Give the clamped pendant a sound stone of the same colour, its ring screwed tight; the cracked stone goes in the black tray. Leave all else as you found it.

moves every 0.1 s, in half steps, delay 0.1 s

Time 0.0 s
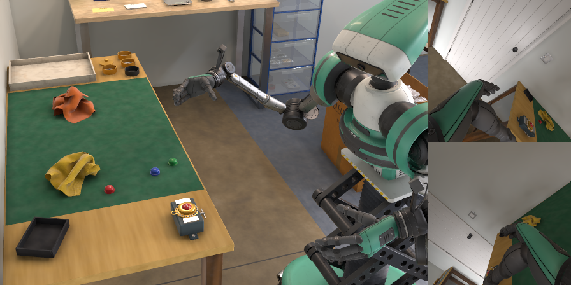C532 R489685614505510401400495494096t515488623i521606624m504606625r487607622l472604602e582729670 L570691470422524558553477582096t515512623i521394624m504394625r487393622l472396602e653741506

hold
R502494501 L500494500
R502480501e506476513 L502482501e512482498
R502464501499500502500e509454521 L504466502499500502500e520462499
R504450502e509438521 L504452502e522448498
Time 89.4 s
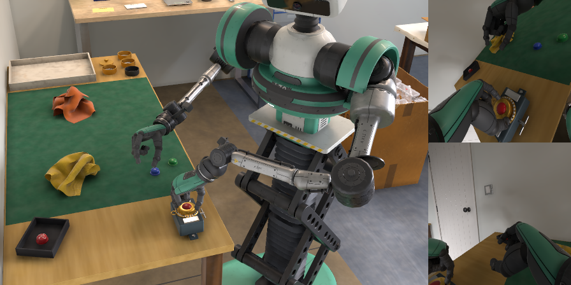C532 R455711561502558418419453465021t515522624i515573626m506543574r490540566l478539560e515677679 L485728535501600499596499471026t515481624i515424625m506456565r490459558l479459552e583672487

L499496497503590503500
L499498497502594501500
L499498497502600501500r499499499l500500499
L499498497502604501500
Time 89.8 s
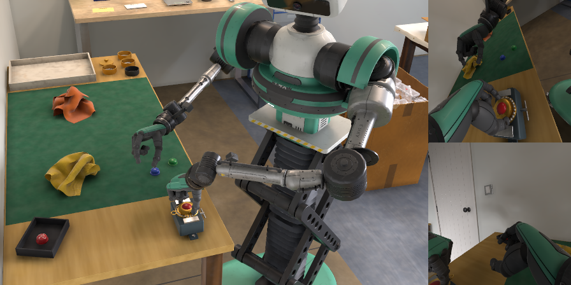C532 R455711561502558418419453465021t515522624i515573626m506543574r490540566l478539560e515677679 L486729534500600499558499418026t515480624i515423625m506455563r490458557l478458552e576667487

L498498499503606503500
L498500499501606503500
L498500499502606501500
L499500502500600500500e409468580
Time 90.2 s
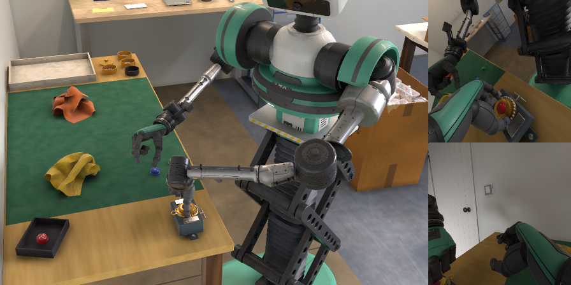C532 R455711561502558418419453465021t515522624i515573626m506543574r490540566l478539560e515677679 L485729534499600499487499401026t515480624i515423625m506455563r490458556l478458551e560666497

L499500502500592500500
L499498502500568500500
L499498502501534498500
hold
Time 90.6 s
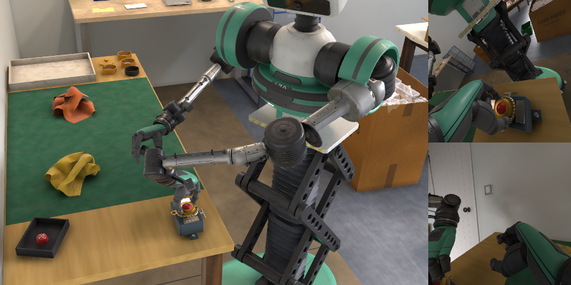C532 R455711561502558418419453465021t515522624i515573626m506543574r490540566l478539560e515677679 L485728533499600500432499427026t516480624i515424625m506455563r490458556l478458551e546661511

hold
L499496502500498500500t500490498i501512498
L499492502500490500500t500497500i500504500
L500490500501462498500t500501500i500499500
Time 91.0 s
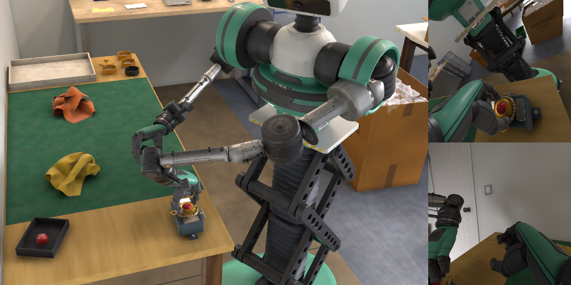C532 R455711561502558418419453465021t515522624i515573626m506543574r490540566l478539560e515677679 L485728533500600500429500429026t516481624i515424625m506455563r490458556l478458551e545660513

L502492501501430498500t500501500i500499500e550514434
L503494499499406497500t500502500i500498500
L503494497499396497500t500502500i500497500
L503494499501390498500t500507500i500494500m500500502r500501501l500501501
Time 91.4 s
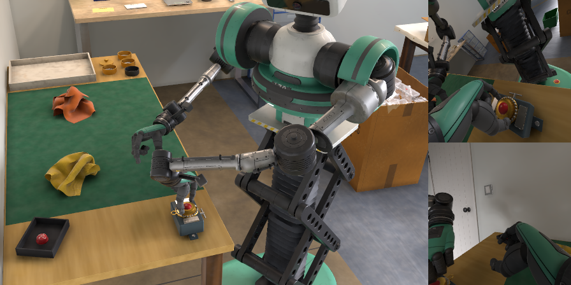C532 R455711561502557418419453465021t515522624i515573626m506543574r490540566l478539560e515677679 L485727534500600499465499406029t516482624i515422625m506455563r490458556l478458551e554663502

L502496501503390499500i500496500m500501506r500503503e595516435
L502496501503392499500r500501506l501502505
L502498501501394498500m500500506r500500505l501501504
L501498503501400498500m500500506r500500503l501502504e561504473
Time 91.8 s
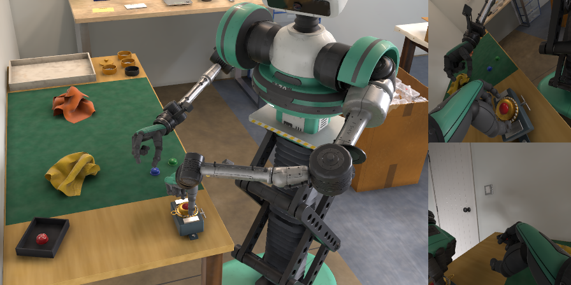C532 R455711561502558418419453465021t515522624i515573626m506543574r490540566l478539560e515677679 L485726534500600499540499408037t516489624i515417625m506456568r490460559l478460553e572666488

L501498503500406500500r500500502l500500504
L503500503501408498500t499500500r500500502
L500502504499406497500r500500502l501500502e523536513
L499502502499400497500m500500501r500500502l501500501
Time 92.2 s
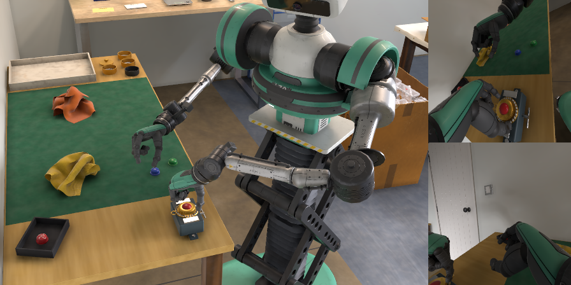C532 R455711561502557418419453465021t515522624i515573626m506543574r490540566l478539560e515677679 L486726534501600500589499455038t516489624i515417625m506456574r490460564l478461558e582667484

L499502502498394499500r500500502
L499504502496392498500
L497504501497390497500e453550563
L498504499497390497500
